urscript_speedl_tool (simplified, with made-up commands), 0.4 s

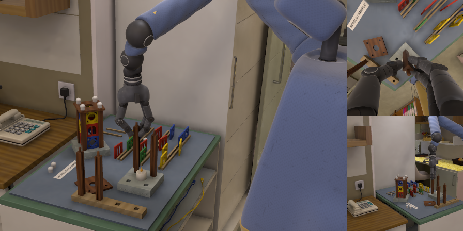R -109 722 1535, 4 100 -1, 94 -4 34, 10, tips 0 -16 176, 15 16 178, -15 17 178. Base. Camera 930, 1 39 92, 100 -4 0

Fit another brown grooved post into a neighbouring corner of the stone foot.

speedl(in_tool([0.001, -0.001, 0.014, 0.00, 0.00, 0.00]), a=5)
rq_move(255)
set_thumb([0.000, 0.000, 0.000])
set_index([0.000, 0.000, 0.000])
set_middle([0.000, 0.000, 0.000])
set_base([0.000, 0.000, 0.000])
